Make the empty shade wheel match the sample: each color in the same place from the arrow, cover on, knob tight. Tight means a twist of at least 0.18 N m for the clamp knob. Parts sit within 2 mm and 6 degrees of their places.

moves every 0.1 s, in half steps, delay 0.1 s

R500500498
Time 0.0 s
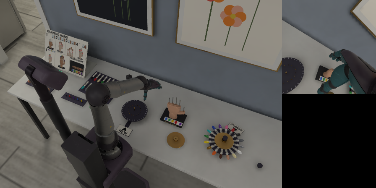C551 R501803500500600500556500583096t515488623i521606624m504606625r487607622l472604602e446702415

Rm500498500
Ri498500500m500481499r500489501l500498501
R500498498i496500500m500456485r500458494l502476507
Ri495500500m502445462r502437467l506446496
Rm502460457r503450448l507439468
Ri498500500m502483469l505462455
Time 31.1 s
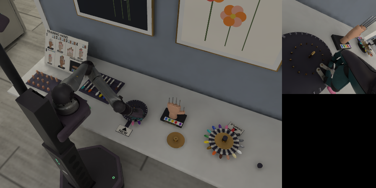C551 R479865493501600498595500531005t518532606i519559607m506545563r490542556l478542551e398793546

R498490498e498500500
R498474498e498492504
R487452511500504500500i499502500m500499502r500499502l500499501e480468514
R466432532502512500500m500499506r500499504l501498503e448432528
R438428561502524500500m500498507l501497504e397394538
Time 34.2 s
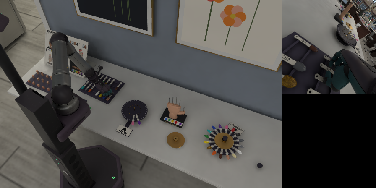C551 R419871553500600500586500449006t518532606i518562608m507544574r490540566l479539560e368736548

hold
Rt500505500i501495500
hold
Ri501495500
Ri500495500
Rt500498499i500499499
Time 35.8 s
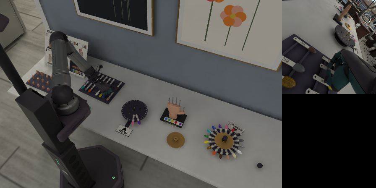C551 R419867553500600500586500449001t517535606i518556608m507544566r490540559l479540553e368734547

R500494498
Rm500501498r500501499l500501498
hold
hold
R502484496500498500500i501495497r499501499
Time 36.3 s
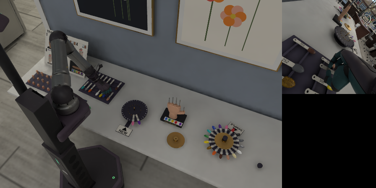C551 R419866553500600500586500449001t517535606i518556608m507545563r490541557l478542551e368732547

R507466493500496500500
R523442479500488500500e507446479
R543430463500478500500
R570428440500464500500
R590434424498454502500
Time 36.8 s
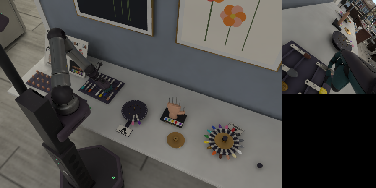C551 R424857550500600500590500456001t517535606i519556608m507545563r489542556l478542551e368725544

R601448411498446502500
R606460404498442502500
R609474400498442500500
R608480402498442500500e428704546
R610484404500440498500
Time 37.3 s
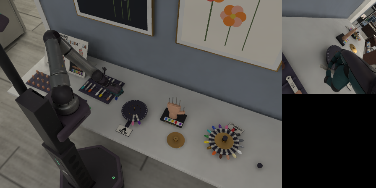C551 R445848531499600498600501494001t517535606i519556608m507545563r489542556l478542551e360728544

R612490407500438498500
R614498407500438498500e619710530
R614508405500438498500e667678516
R612520405500440498500e694656491
R608532404500442498500e701634467
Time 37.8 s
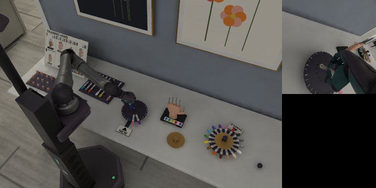C551 R467847512500600496593501537001t517535606i519556608m507545563r489542556l478542551e371772552

R597550413500448498500e681616449
R581562425500456498500e648596441
R553566448502470498500e596570451
R528558471e550546466
R510538487t502506498r500501500
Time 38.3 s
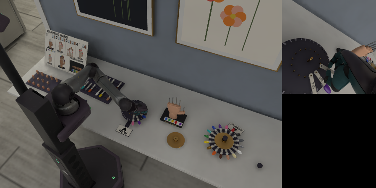C551 R485858497502600496576501564001t517535606i519556608m507545563r489542556l478542551e405795543

R502520496
R500506498500500500500
hold
hold
hold
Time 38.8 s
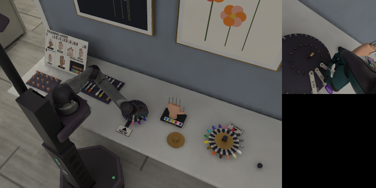C551 R485862496503600497576500565001t518535607i519556608m507545563r490543556l478542551e407798541

R500500498496496496500e496496504
R500502500493494493500e493492505
R498504500e495486507
R498506500496496498500e505482507
R498508498500498500500e510486503
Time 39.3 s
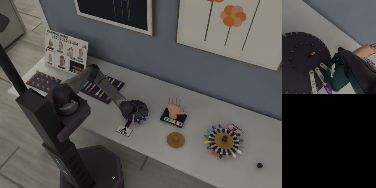C551 R485862496506600494574500567001t518535607i519556608m507545563r490543556l478542551e407797542

R500510498502500502500
R500510498505500505500
R500510498507500507500
R500506498507500507500
hold
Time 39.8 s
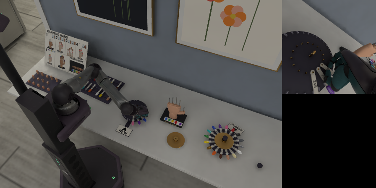C551 R485864496503600496574500568001t518535607i519556608m507545563r490543556l478542551e410795542

R500502498
hold
hold
Rt500503498i500498499
Rt500500501i500499500
